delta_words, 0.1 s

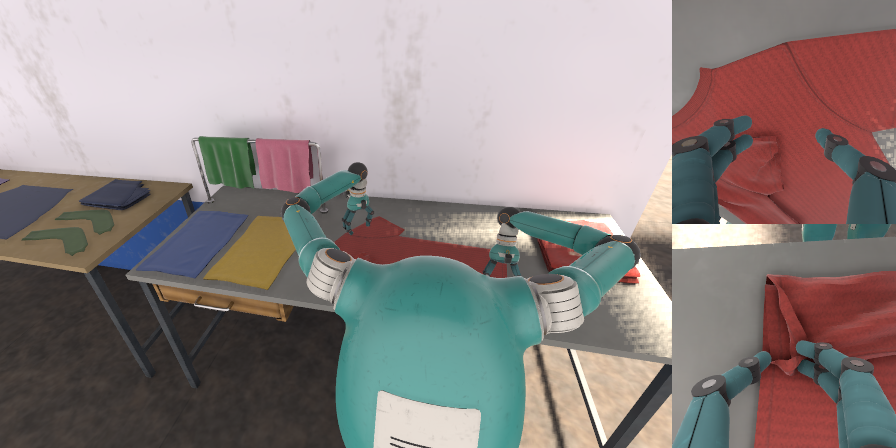R 498 855 860, -10 91 -41, -97 0 24, 27, tips 0 -23 146, 12 21 146, -12 22 146. L 45 784 1154, 0 100 -1, 86 1 52, 70, tips 0 44 146, 12 -43 147, -12 -43 147. Base. Camera 1683, -3 55 83, 100 6 0

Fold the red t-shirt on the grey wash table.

R up 1 open 5t500498500i500503500m500503500 L open 1t500500500i500499500m500499500 B500500500
